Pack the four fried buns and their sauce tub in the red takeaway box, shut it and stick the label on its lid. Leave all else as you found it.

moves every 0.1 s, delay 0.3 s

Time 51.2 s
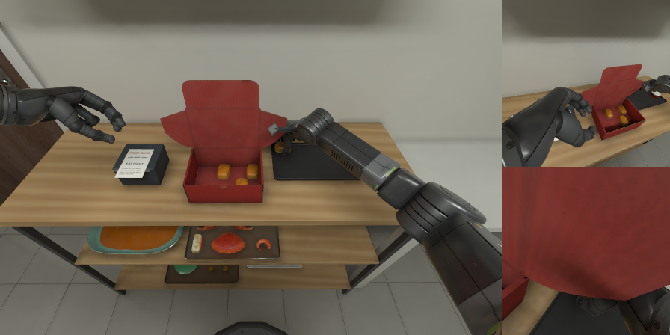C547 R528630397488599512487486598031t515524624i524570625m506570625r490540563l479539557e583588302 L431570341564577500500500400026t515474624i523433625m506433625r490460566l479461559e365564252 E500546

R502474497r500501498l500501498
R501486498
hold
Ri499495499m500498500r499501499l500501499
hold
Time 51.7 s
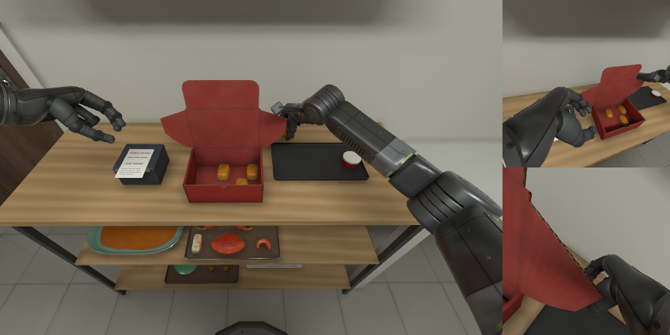C547 R528614396488599512487486598029t515525624i524569625m506569624r491541559l479540553e586583304 L431570341564577500500500400026t515474624i523433625m506433625r490460566l479461559e365564253 E500546

R502499497500499500500
R505497489501495500500
R508495478501491500500
R511492467501486499500
R514491459500482499500e537497479
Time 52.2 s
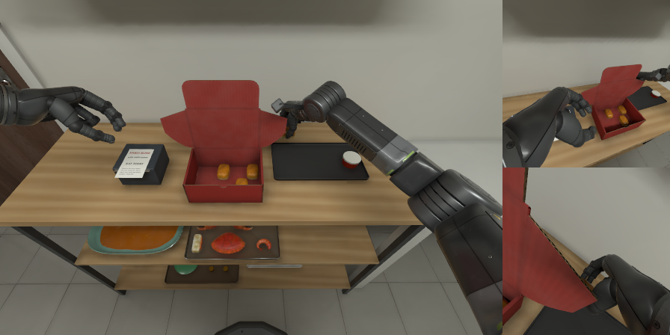C547 R529614395488599512485486598028t515525624i524568625m506568625r490542558l478542552e587583303 L431570341564577500500500400026t515474624i523433625m506433625r490460566l479461559e365563252 E500546

R515491455500480499500e539494476
R513490455500479499500t500507499m500498500
R507491459501479499500
R501492463501479499500
R492494470500480499500
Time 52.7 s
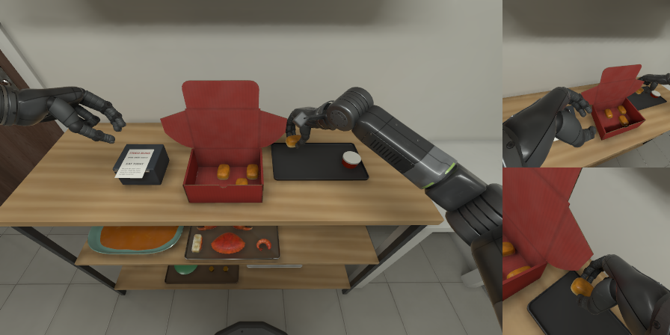C547 R534610378487599510460485590028t515525624i524568625m506568625r490542558l478542552e604582293 L431571341564577500500500400026t515474624i523433625m506433625r490460566l479461559e364563252 E500546

R483495476500480499500
R472497483500480499500
R463498488500480498500
R457499492500480498500
R454499494501480499500
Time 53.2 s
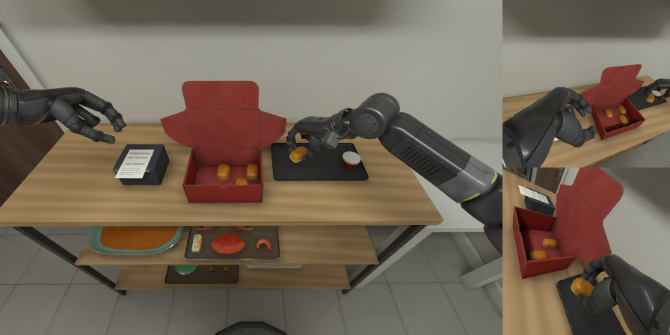C547 R530608362486599507431485571027t514526624i524568625m506568625r490542558l478542552e608581290 L431571341564577500500500400026t515474624i523433625m506433625r490460566l479461559e364564253 E500546

R454499495501480499500
R453499495501480499500
R453499495501480499500
R454499494501480499500
R454499494501480499500e459494518
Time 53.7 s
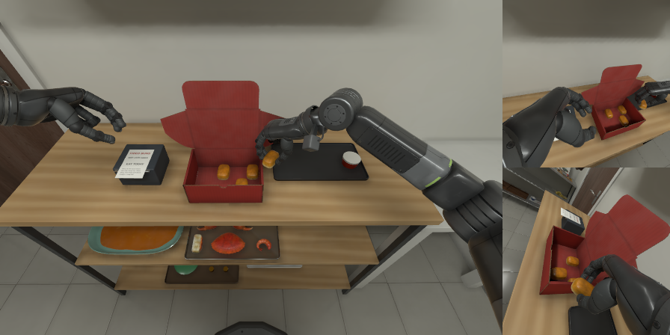C547 R509608359487599503410487542027t514526624i524568625m506568625r490542558l478542552e592582301 L431571341564577500500500400026t515474624i523433625m506433625r490460566l479461559e364564253 E500546

R455501495501481499500
R460509495501483499500t502506499m500497499
R468520496501487500500
R481535497501492500500
R492543498
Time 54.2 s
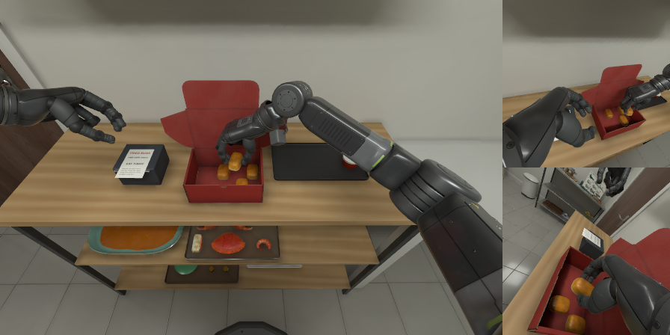C547 R485608356489599500401489510027t514526624i524568625m506568625r490542558l478542552e571580310 L431571341564577500500500400026t515474624i523433625m506433625r490460566l479461559e365564253 E500546

R499540499
R500531499
R500523499
R500517499
R501508499
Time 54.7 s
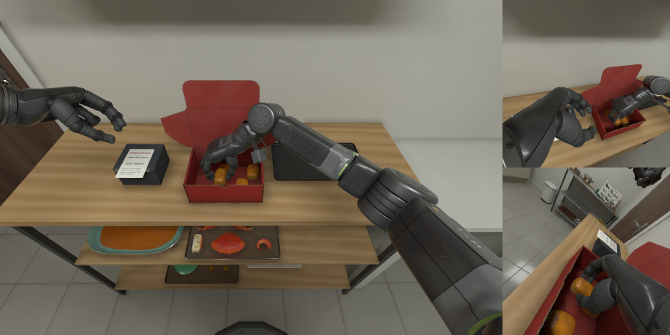C547 R478626356490599500401490500027t515526624i524568625m506567625r490542558l478542552e564588307 L432571341564577500500500400026t515474624i523433625m506433625r490460566l479461559e365564253 E500546

hold
R502499499
hold
Rt500506499
hold
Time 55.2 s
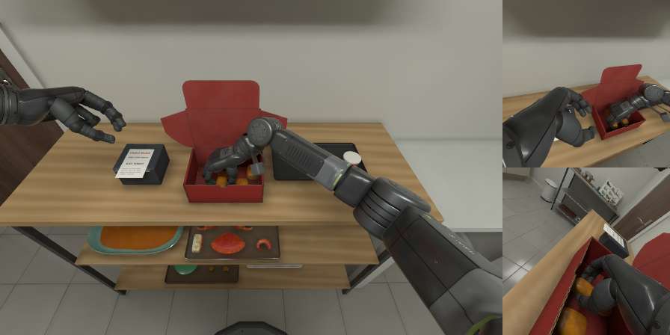C547 R478632356489599500401489500027t515526624i524568625m506567625r490542558l478542552e564590306 L432571341564577500500500400026t515474624i523433625m506433625r490460566l479461559e365564253 E500546

Rt500505499i500497500m500498499
Rt500502500i500499500m500499500
Rt501500500i500501500m500501500
R501498499t501499500i500502500m500502500
Rt500498500i500502500m500502500
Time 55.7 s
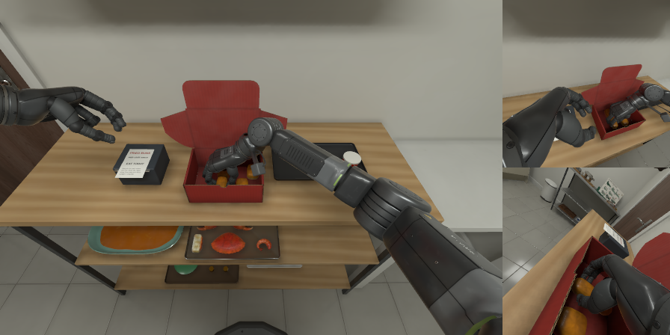C547 R478632356489599500401489500027t514526625i524568625m506567625r490542558l478542552e564590306 L432571341564577500500500400026t515474624i523433625m506433625r490460566l479461559e365564253 E500546

Rt500498500i500502500m500503500
Rt500494500i500505500m500506500r500500501l500499501
Rt500490500i500511500m500511500r500499504l500498504
Rt500485500i500515500m500514500l500500503
Rt500486500i500514500m500514500r500500504l500500503
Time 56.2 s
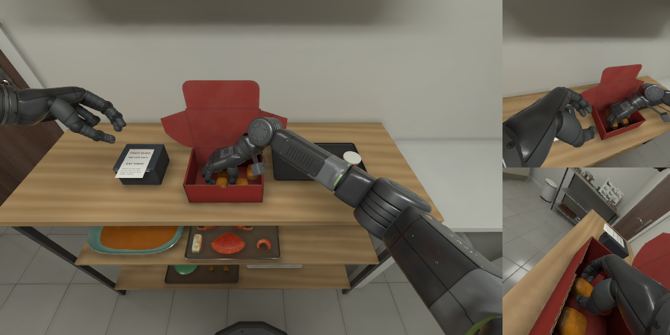C547 R478632356489599500401489500033t515523625i524571625m506571625r490542558l478542552e564590306 L432571341564577500500500400026t515474624i523433625m506433625r490460566l479461559e365564253 E500546

Ri500507500r500501503l500500502
Rr500500502
Rr500500502l501500502
R500498499
R500496499
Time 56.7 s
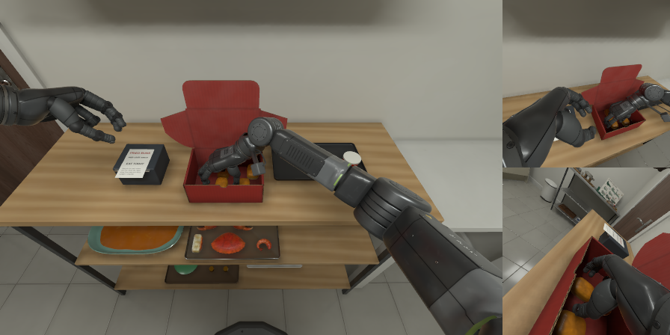C547 R478632356489599500401489500069t515505625i524589626m506589625r490541563l478540557e564590306 L432571341564577500500500400026t515474624i523433625m506433625r490460566l479461559e365564253 E500546

R501488499r500499501l500499501
R502478500e504488505
R502463500r500499501e505481508
R504453499500501500500e506477509
R512452499499503500500
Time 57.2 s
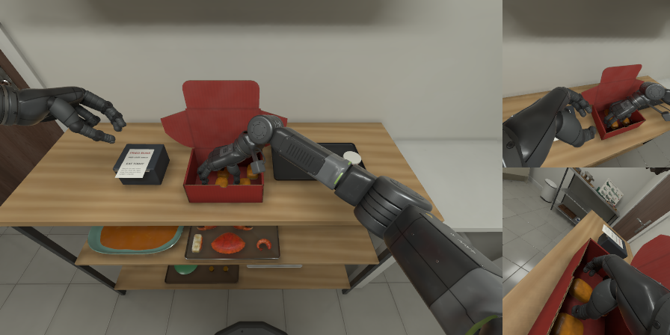C547 R478628356489599500401489500070t515504625i524589626m506589625r490540566l478539559e565588307 L432571341564577500500500400026t515474624i523433625m506433625r490460566l479461559e365564253 E500546

R522458499499507500500
R535473499498513500500
R545487499498518500500
R550497499497520501500
R550498498497520501500
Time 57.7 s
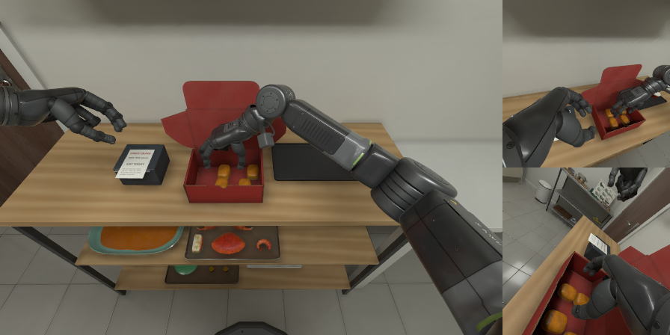C547 R486608356490599500401490510070t515504625i524589626m506589625r490540566l478539559e574580309 L432571341564577500500500400026t515474624i523433625m506433625r490460566l479461559e365564253 E500546

R550499498497520500500
R550499499498520500500e542497479
R550500500498520500500
R550500501497520500500
R549500505497520501500
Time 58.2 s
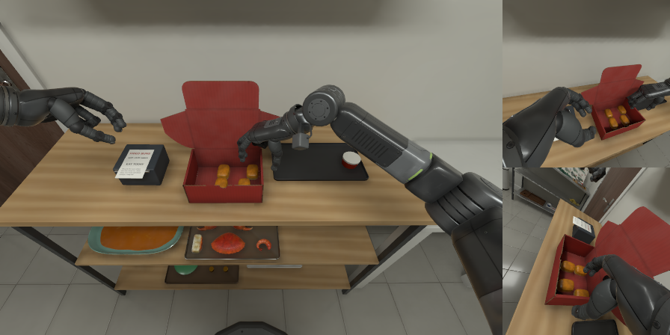C547 R510607355489599500411490544070t515504625i524589626m506589625r490540566l478539559e596581299 L431571341564577500500500400026t515474624i523433625m506433625r490460566l479461559e365564253 E500546

R548503508497520501500
R547505512497520500500
R547506515498520500500
R546507518498520500500
R546508520498520500500
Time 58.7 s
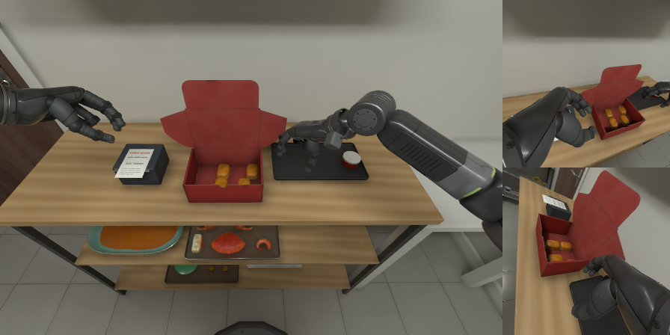C547 R534608359487599499431492572070t515504625i524589626m506589625r490540566l478539559e611579288 L431570341564577500500500400026t515474624i523433625m506433625r490460566l479461559e364564253 E500546

R544509521497520500500
R545510521497521500500e507496493
R545509521498521500500e506495495
R545508521498520500500
R543509520498520500500
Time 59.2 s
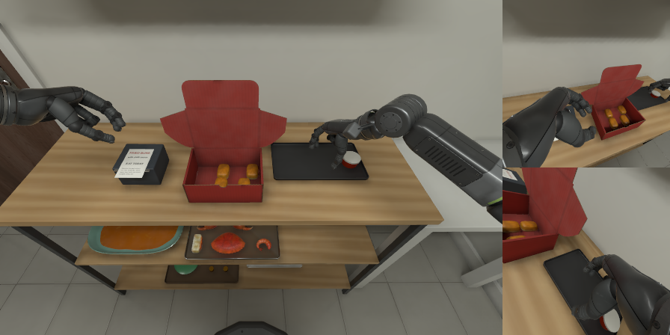C547 R559614370486599499464496593070t515504625i524589626m506589625r490540566l478539559e616579283 L431570341564577500500500400026t515474624i523433625m506433625r490460566l479461559e364564253 E500546

R543509520498520500500
R537508517498517500500
R530505514499513500500
R517502508500508499500
hold
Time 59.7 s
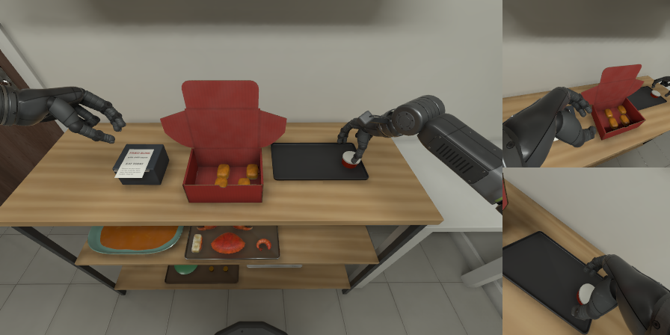C547 R577618379485599500493499600070t515504625i524589626m506589625r490540566l478539559e616578282 L431570341564577500500500400026t515474624i523433625m506433625r490460566l479461559e364564253 E500546

hold
hold
hold
R501508500
R502518500
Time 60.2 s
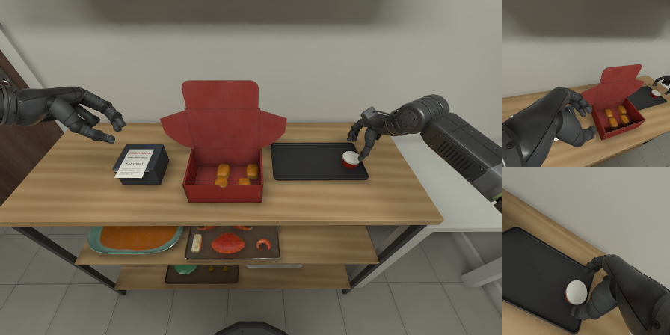C547 R582619381486599501500500600070t515504625i524589626m506589625r490540566l478539559e616578283 L431570341564577500500500400026t515474624i523433625m506433625r490460566l479461559e364564253 E500546

R502526500499499500500
R501526501
R501523500
R500516499
R500508499
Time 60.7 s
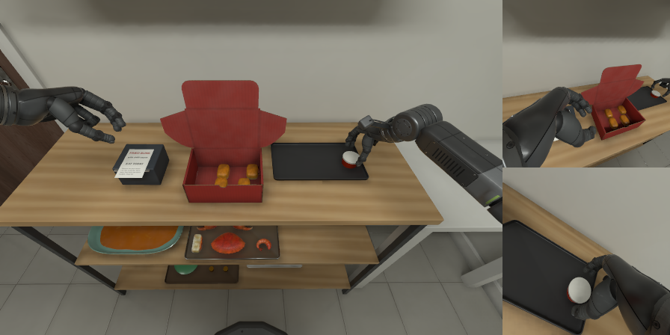C547 R582628381486599499499501600070t515504625i524589626m506589625r490540566l478539559e615581283 L431570341564577500500500400026t515474624i523433625m506433625r490460566l479461559e364564253 E500546

R500503499
hold
hold
hold
Rt500504500i500495500m500494500
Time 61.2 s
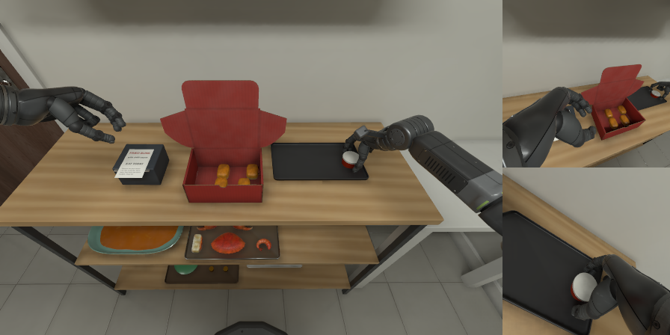C547 R582632381486599500499500600070t515504625i524589626m506589625r490540566l478539559e614583282 L431570341564577500500500400026t515474624i523433625m506433625r490460566l479461559e364564253 E500546

Rt500509500i500490500m500489500
Rt500510500i500489500m500488500
Rt500510500i500489500m500489500
Rt500509500i500495500m500495500
Rt500499500i500499500m500500499
Rt501504499i499498499m500499499r500500499l501500499
Rt501509499i499495499m500496499r500500497l501500497
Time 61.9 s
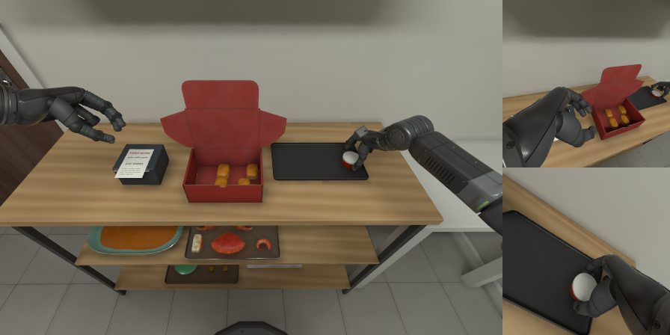C547 R582632381486599500499500600047t515514625i524576626m506576626r490540566l478539559e614583282 L431570341564577500500500400026t515474624i523433625m506433625r490460566l479461559e364564253 E500546

R500495500t501510498
R500489500t501512498i499493499m500493499r500500497l501500497
R500477499i499492499r500500497
R500464499t500511499l501501498
R500458499r500500497l500500498e505483503
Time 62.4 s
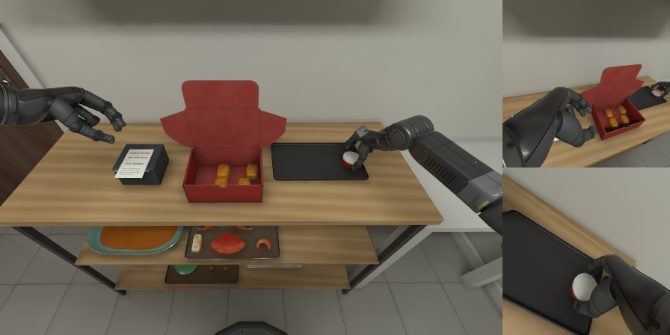C547 R582632381486599500499500600046t515515624i524576625m506576625r490540563l479539557e614582282 L431570341564577500500500400026t515474624i523433625m506433625r490460566l479461559e364564253 E500546

R501460499e505483503
R501473499i500494499r500501497l500500498e503488502
R500487499
hold
Rt501513499r500501499l500501499
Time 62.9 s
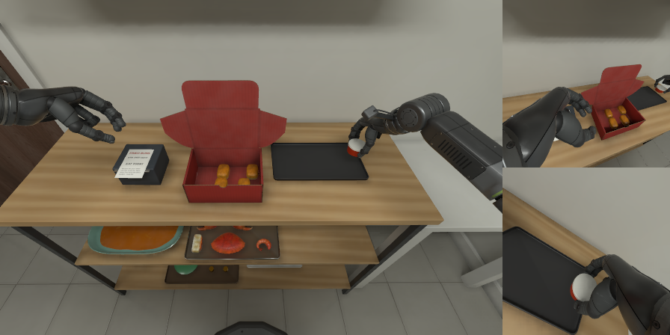C547 R582615381487599500500500600046t515514624i524575625m506575625r490540559l479539553e616576284 L431570341564577500500500400026t515474624i523433625m506433625r490460566l479461559e364564253 E500546

hold
R498498498
R488497493t501512498r499501499l500501499
R476496487
R462494480
R453493476500499501500
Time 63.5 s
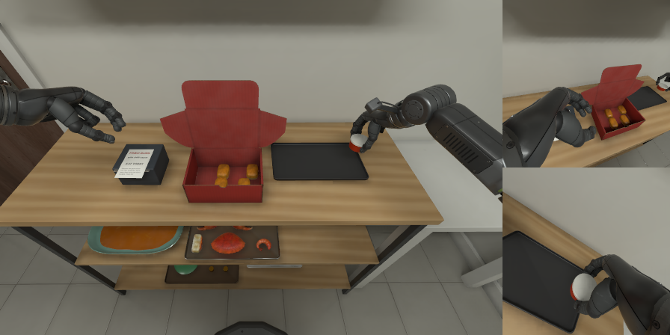C547 R582613381486599500500500600045t515515625i524575625m506575625r490541557l478541551e616576283 L431570341564577500500500400026t515474624i523433625m506433625r490460566l479461559e364564253 E500546

R448493473
R448493473
R448492473500499500500
R447492473e486502514
R447493475499498500500
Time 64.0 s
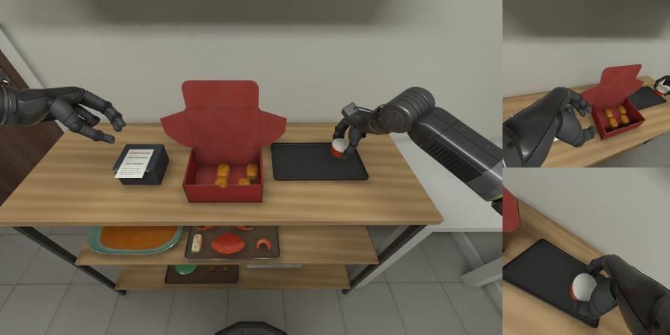C547 R558611369486599500499500600045t515515624i524575625m506575625r490542556l478542551e615578284 L431570341564577500500500400026t515474624i523433625m506433625r490460566l479461559e364564253 E500546

R446493477
R445495482
R444495487500499500500
R443497493
R442498498500499500500e455502526
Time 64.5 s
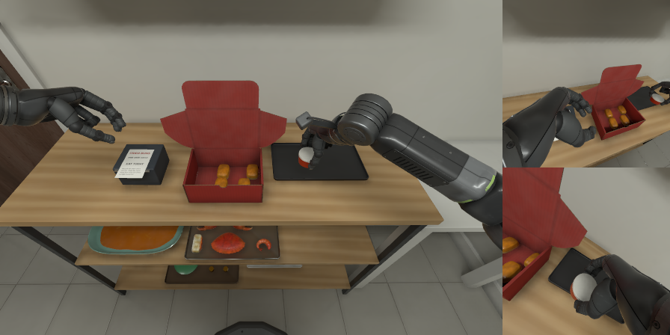C547 R534608359486599499497500600045t515515624i524575625m506575625r490542556l478542551e604580294 L431571341564577500500500400026t515474624i523433625m506433625r490460566l479461559e364564253 E500546

R442499501500499500500e452499525
R443499503500498500500e450498521
R442500503e448499518
R442499503e447497515
R442499503e445495512
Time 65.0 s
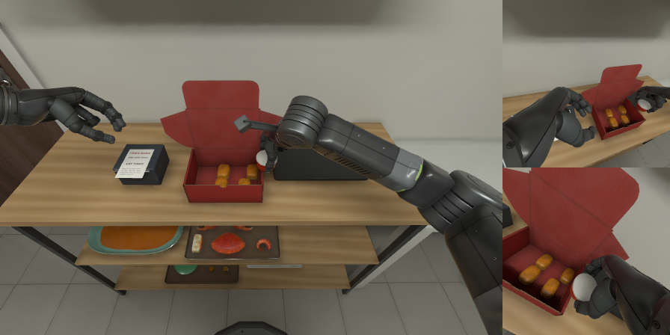C547 R505607357486599499495501600045t515515624i524575625m506575625r490542556l478542551e582581306 L431571341564577500500500400026t515474624i523433625m506433625r490460566l479461559e365564253 E500546

R443500503501499501500e447494508
R448509503
R457521502
R473534501
R489544499e490514494
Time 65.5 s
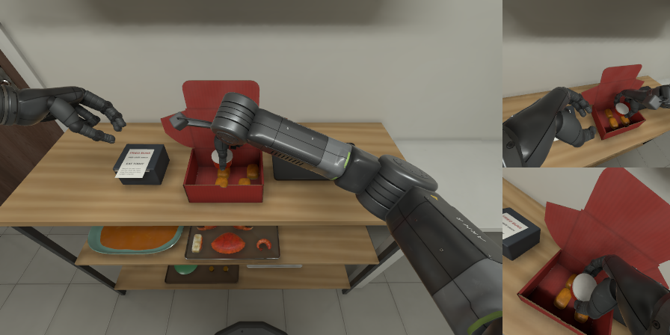C547 R475608359486599498493501600045t515515624i524575625m506575625r490542556l478542551e556579311 L432571341564577500500500400026t515474624i523433625m506433625r490460566l479461559e365564253 E500546

R499543499e501509496
R502533499e501506497
R502524499e499507497
R501517499
R501509499
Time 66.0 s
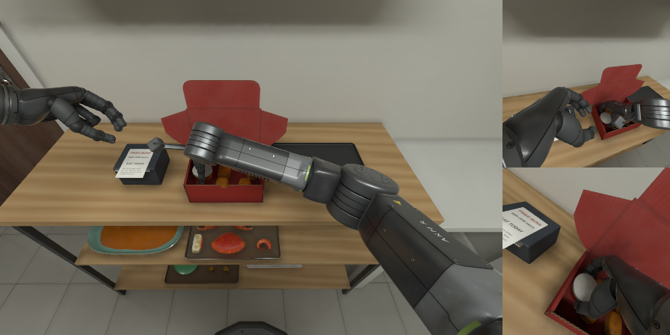C547 R465626360486599499493500600045t515515624i524575625m506575625r490542556l478542551e550584309 L432571341564577500500500400026t515474624i523433625m506433625r490460566l479461559e365564253 E500546

hold
hold
hold
hold
hold
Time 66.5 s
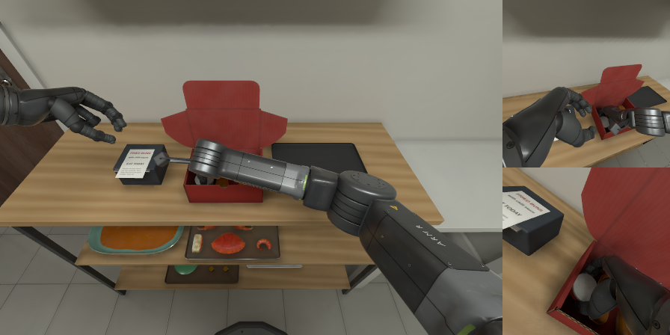C547 R466633360486599499493500600045t515515624i524575625m506575625r490542556l478542551e550587308 L432571341564577500500500400026t515474624i523433625m506433625r490460566l479461559e365564253 E500546

hold
hold
R502498499
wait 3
Rt501509500i499495500m500495499r500501499 L501501503t500499500i500501500m500501500
Rt500503500i500498500m500498500r500501500 L501503508t501496500i500502500m500502500
R500498500t500499500i500501500m500501500r500499500 L500505513t500499500i500501500m500501500
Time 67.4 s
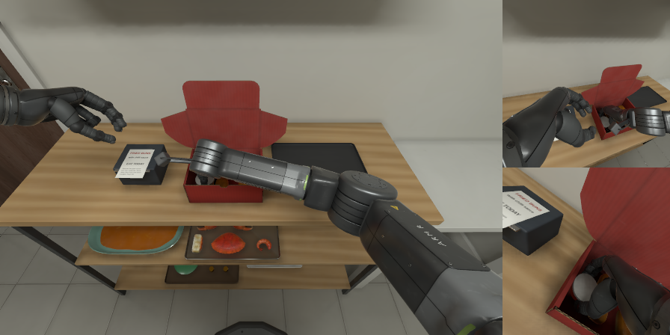C547 R466633360486599499493500600045t515515624i524575625m506575625r490542556l478542551e550587308 L432571341564577500500500400026t515474624i523433625m506433625r490460566l479461559e365564253 E500546

Rr500499500 L500506515t501495499i500502499m500503499
R501497499t500499500i500502500m500502500 L500507516t500501500i500499500m501500500
R501496499t500498500i500503500m500503500 L500507516
R501489499t500495500i500507500m500507500r500500502l500499501 L500507517
R501481499t500493500i500508500m500508500r500499504 L500507517m500499500
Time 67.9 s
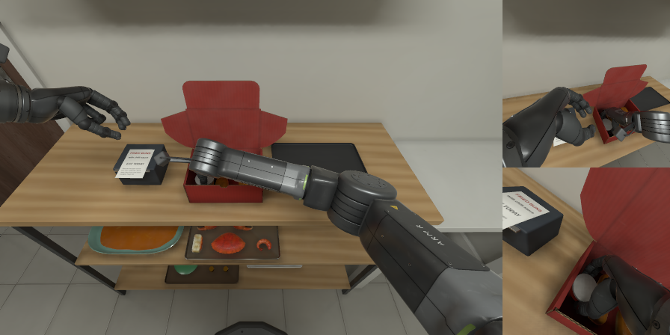C547 R466632360486599499493500600050t515512624i524577626m506577625r490542556l478542551e550586308 L431574348564577499499500400021t515471624i523435625m506435625r490460566l479461559e367568258 E500546

R501471499t500495500r500501505l500499504 L500507517
R502464499t500499500i499503500r500499505l501499503 L500507516
R506457497t500502500r500499505l501499505 L501507516
R510455494e508479508 L501507516
R516461492r500500502l500500503e513481507 L503507516
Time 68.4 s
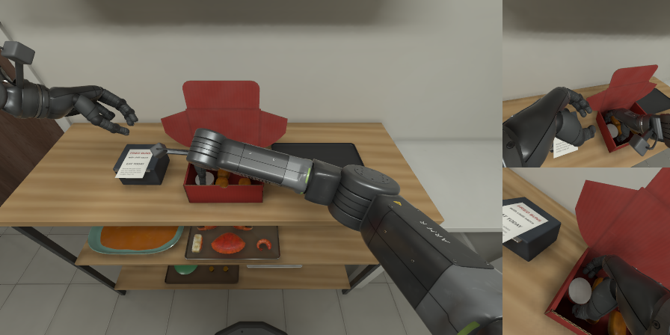C547 R466622360486599499493500600065t515506624i524586626m506585625r490541561l478540554e550582310 L431578356564577499499500400024t515472624i523434625m507434625r490460566l479461559e371573266 E500546

R518472491r500500502 L503507515
R513486493l500500502 L502505510
R505494497
hold
hold
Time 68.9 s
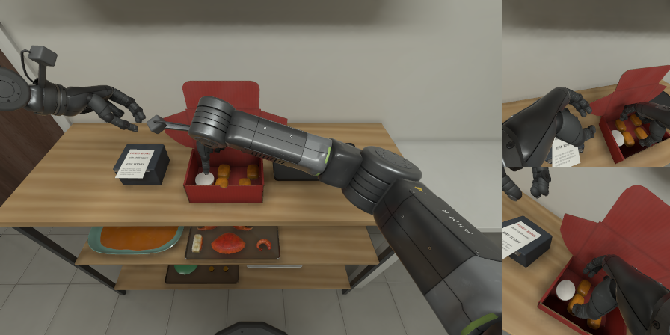C547 R472606357486599499493500600063t515508624i523586626m506585625r490540566l478539559e556576312 L431582364564577499499500400024t515472624i523434625m507434625r490460566l479461559e375576272 E500546

Rl501500500
R502499499
L502498499
L503497498
hold
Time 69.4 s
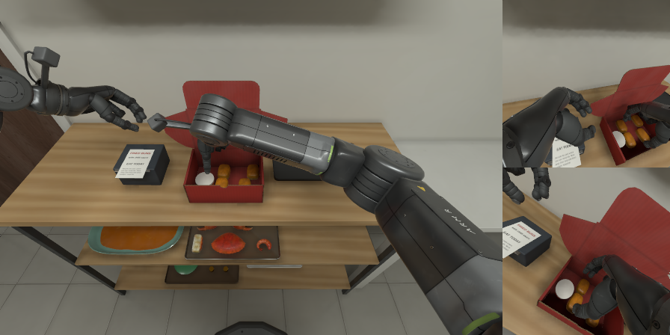C547 R472606357486599499493500600063t515508624i523586626m506585625r490540566l479539559e556575312 L431582364564577500500500400024t515472624i523434625m507434625r490460566l479461559e375576272 E500546

L502497498
hold
L501498499
hold
R504497499t500504500i500497500m500496500 L501499500
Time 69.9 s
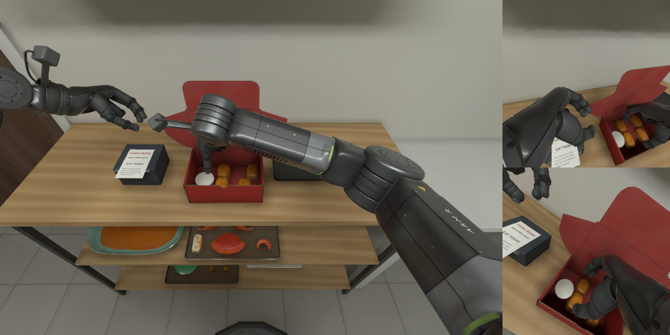C547 R472606357486599499493500600063t515508624i523586626m506585625r490540566l479539559e556576312 L431582364564577500500500400024t515472624i523434625m507434625r490460566l479461559e375576272 E500546

R515493500500500503500t500510500i500492500m500490500 L502500502
R529487502500500506500t500512500i500489500m500488500 L503502504
R543483503500501508500t500511500i500489500m500488500 L504504507
R551480504500501509500t500510500i500488500m500494500 L504504509
R554478504499501510500t500508500i500494500m500494500e553501488 L504504510
R553478504499501511500t500503500i500495500e552499485 L503505509
